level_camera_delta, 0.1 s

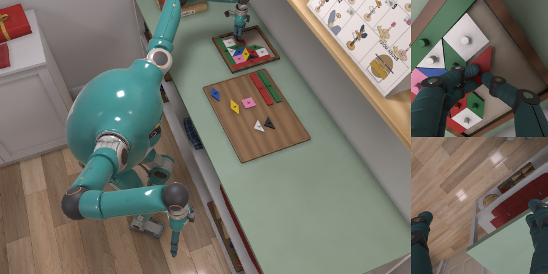R -92 1196 472, 0 100 0, 26 0 96, 126, tips 0 -75 146, 12 74 147, -12 74 147. L 154 1383 1569, 0 100 0, 40 0 91, 2, tips 0 10 145, 12 -9 146, -12 -9 146. Base. Camera 1443, -1 82 57, 100 1 0

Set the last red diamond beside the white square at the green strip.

R500500500 L499511501500500500498t500498500i500501500m500501500 B500500500
